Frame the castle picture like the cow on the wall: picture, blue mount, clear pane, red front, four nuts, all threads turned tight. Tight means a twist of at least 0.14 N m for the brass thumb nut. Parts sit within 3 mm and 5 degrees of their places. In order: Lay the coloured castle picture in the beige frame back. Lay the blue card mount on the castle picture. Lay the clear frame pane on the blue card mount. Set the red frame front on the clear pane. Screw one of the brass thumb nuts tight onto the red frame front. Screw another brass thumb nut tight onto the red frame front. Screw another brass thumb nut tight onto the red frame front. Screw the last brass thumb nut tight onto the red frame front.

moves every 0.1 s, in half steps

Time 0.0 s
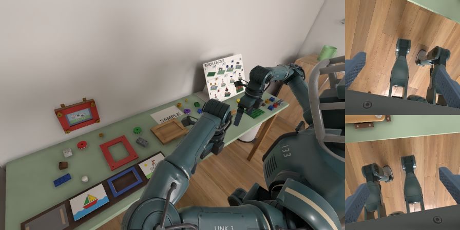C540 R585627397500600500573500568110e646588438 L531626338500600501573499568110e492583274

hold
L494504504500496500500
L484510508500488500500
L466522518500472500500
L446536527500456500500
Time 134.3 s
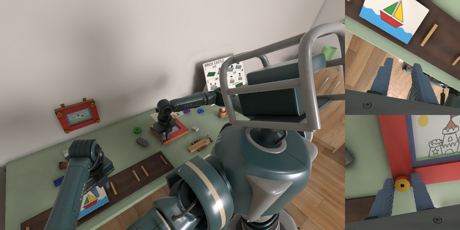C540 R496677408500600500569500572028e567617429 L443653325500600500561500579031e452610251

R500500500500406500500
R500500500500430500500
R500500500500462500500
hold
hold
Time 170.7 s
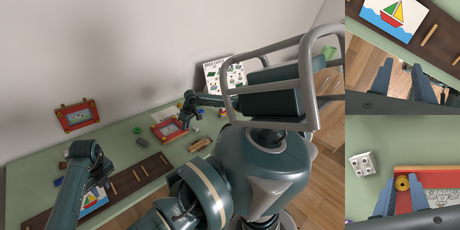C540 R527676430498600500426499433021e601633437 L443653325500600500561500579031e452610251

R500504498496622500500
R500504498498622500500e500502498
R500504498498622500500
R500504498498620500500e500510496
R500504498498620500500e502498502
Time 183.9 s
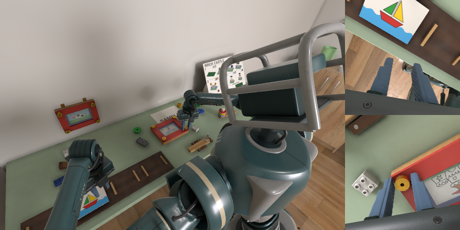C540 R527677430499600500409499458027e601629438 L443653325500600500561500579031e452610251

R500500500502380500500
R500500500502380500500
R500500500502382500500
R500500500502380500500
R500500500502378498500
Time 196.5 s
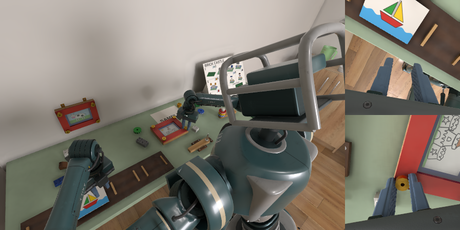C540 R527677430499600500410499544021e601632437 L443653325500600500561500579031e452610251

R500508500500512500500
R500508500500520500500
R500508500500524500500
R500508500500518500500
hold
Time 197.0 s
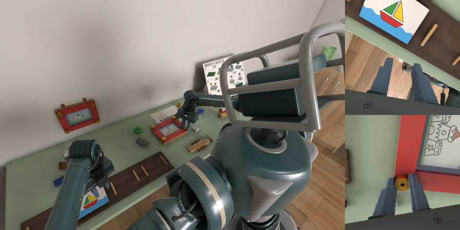C540 R527677430499600501417499556021e601633437 L443653325500600500561500579031e452610251

hold
R500504500498502500510
R500500500
hold
hold
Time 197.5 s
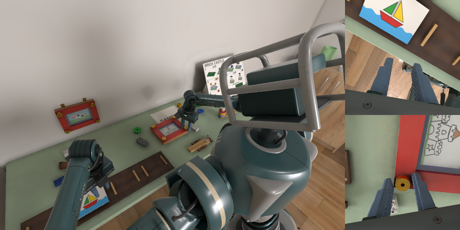C540 R527677430499600500418499557031e601633437 L443653325500600500561500579031e452610251

hold
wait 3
R500484500
R502464498
R506432492e502454514
R514410482e504424520
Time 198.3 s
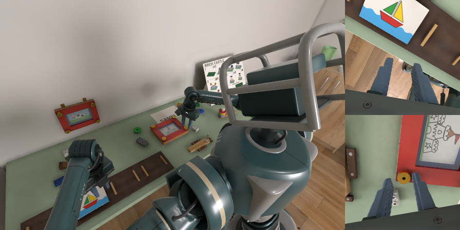C540 R527669429498600500418499557031e601629438 L443653325500600500561500579031e452610251

R524402466502500500500e514408520
R532416456e520410514
R528438460e518436508
R518466472e508472502
R510486486
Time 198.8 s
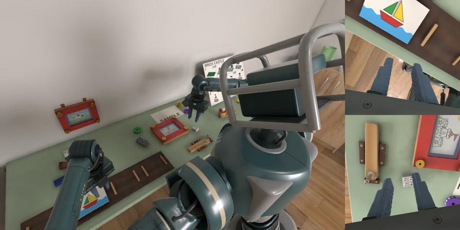C540 R534650420498600501418498557031e604610441 L443653325500600500561500580031e452610251

hold
hold
hold
hold
hold
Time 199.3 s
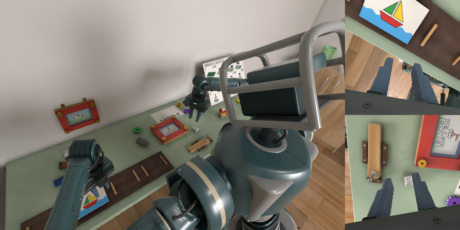C540 R534649420498600500418498557031e605610441 L443653325500600500561500579031e452610251

hold
hold
hold
hold
hold
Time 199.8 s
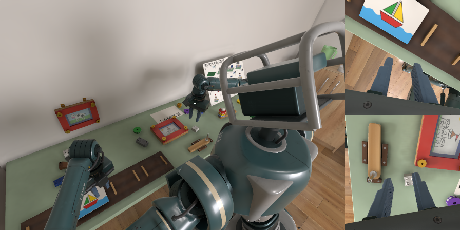C540 R534649420498600500418498557031e605610441 L443653325500600500561500579031e452610251

done
